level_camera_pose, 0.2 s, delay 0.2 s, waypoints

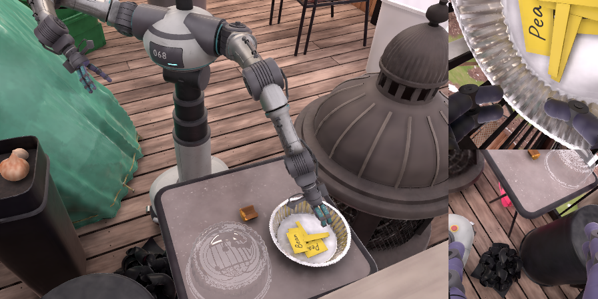R -328 535 780, 65 67 -36, -16 -34 -93, 83, tips 0 -50 96, 8 49 97, -8 49 97. L 258 759 493, 41 74 -53, -7 61 79, 26, tips 0 20 84, 8 -18 85, -8 -18 85. Camera 1539, 0 71 71, 100 -1 0
R418634445565567464484466407083t500500500i500500500m500500500 L564690373541574447493561579026t500500500i500500500m500500500

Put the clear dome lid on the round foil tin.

L563687376541574447492561579026
